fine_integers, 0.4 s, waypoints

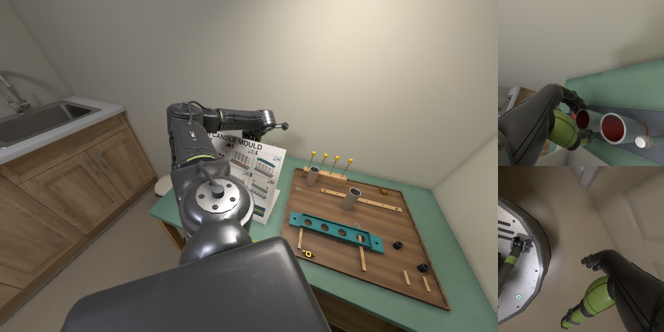R 123 -332 438, -71 23 -67, 61 -28 -74, 96, tips 15 -12 123, 21 106 124, 4 106 125, -13 107 122, -28 104 102. L 252 718 942, -20 1 -98, 0 -100 -1, 33, tips 16 -20 125, 24 -69 125, 7 -67 126, -10 -43 56, -22 -42 51. Base. Head 73 42. Camera 45 82 1425, 22 71 -67, 96 -29 0
12254,-33223,43755,-19940,-13407,6625,9600,1495,-1207,12305,2110,10568,12423,396,10635,12531,-1254,10672,12161,-2814,10438,10221,25210,71751,94170,-31206,63,3093,3305,1575,-1964,12460,2403,-6864,12541,665,-6674,12580,-1003,-4335,5583,-2170,-4178,5098,0,0,0,12727,7303

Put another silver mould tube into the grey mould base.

12259,-33228,43744,-19933,-13403,6632,9600,1492,-1200,12307,2112,10562,12425,393,10631,12533,-1256,10666,12164,-2815,10434,10224,25187,71750,94145,-31205,61,3102,5226,1539,-868,12473,2423,-8053,12560,663,-8160,12608,-1003,-4235,5784,-2100,-4092,5173,-11,0,1,12721,7302
